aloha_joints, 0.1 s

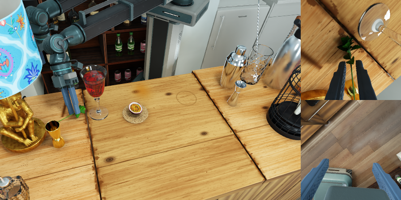R joints 0 153 189 0 -90 0, 794 -170 993, 0 0 -100, 0 -100 0, 80. L joints -9 229 236 -32 -74 21, 989 140 1037, 35 46 -81, -21 89 41, 17. Torso joints 743. Camera 1382 600 1688, -64 -27 -72, -46 89 7
[-0.163, 0.229, 0.236, -0.563, -1.298, 0.374, 0.22, -0.001, 0.153, 0.189, 0.000, -1.571, 0.001, 1.00, 0.743]

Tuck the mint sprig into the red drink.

[-0.149, 0.228, 0.235, -0.519, -1.273, 0.349, 0.22, -0.001, 0.153, 0.189, 0.000, -1.571, 0.001, 1.00, 0.743]
